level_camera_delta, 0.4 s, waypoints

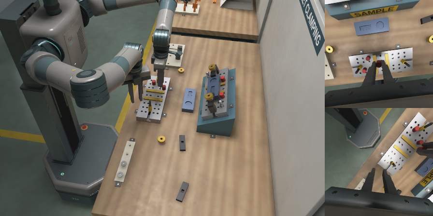R -111 932 953, 0 100 1, 94 0 33, 27. L 0 964 1104, -1 100 1, -17 1 -99, 20. Base. Camera 1936, 1 72 69, 100 -1 0

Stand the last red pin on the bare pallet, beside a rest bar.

R483507456499521500500 L498543432499500499481 B500500500
